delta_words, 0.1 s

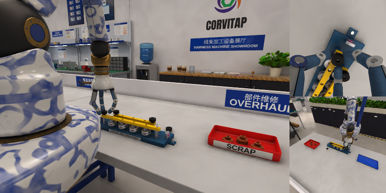R -170 215 686, 0 100 1, 59 -1 81, 30, tips 0 -24 147, 20 12 146, -20 12 146. Base. Camera 1111, 0 22 98, 100 0 0

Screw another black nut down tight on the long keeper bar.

R left 1 near 1 ccw 29 open 1t500500500i501500500m500500500 B500500500
